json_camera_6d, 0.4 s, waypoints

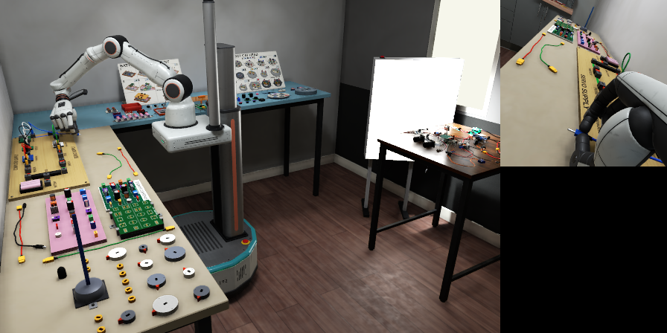R -874 -154 2027, 25 95 20, 19 16 -97, 0, tips 25 53 154, 27 77 157, 9 64 90, -14 60 80, -31 60 72. Base. Camera 1516, -2 -92 -39
{"arm": {"position": [-0.874, -0.154, 2.027], "rotation": [0.948, -0.284, 0.141, 0.191, 0.157, -0.969], "gripper": 0.000, "thumb": [0.025, 0.053, 0.154], "index": [0.027, 0.077, 0.157], "middle": [0.009, 0.064, 0.090], "ring": [-0.014, 0.060, 0.080], "little": [-0.031, 0.060, 0.072]}, "base": [0.000, 0.000, 0.000]}

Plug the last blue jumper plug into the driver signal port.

{"arm": {"position": [-0.905, -0.202, 2.025], "rotation": [0.965, -0.060, 0.257, 0.263, 0.148, -0.953], "gripper": 0.000, "thumb": [0.026, 0.062, 0.150], "index": [0.028, 0.069, 0.152], "middle": [0.009, 0.064, 0.089], "ring": [-0.015, 0.061, 0.079], "little": [-0.030, 0.059, 0.073]}, "base": [0.000, 0.000, 0.000]}
